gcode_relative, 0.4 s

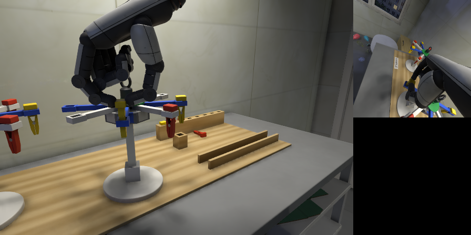R 444 378 238, 0 3 -100, 19 98 3, 3, tips 25 50 154, 26 83 156, 9 64 89, -14 61 80, -31 59 72. Base. Camera 64 407 329, 91 -31 -29, -33 -94 -2

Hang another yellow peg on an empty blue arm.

G91 G1 X-0.8 Y-3.2 Z-19.9 A0.0 B0.0 C0.0 S0.0
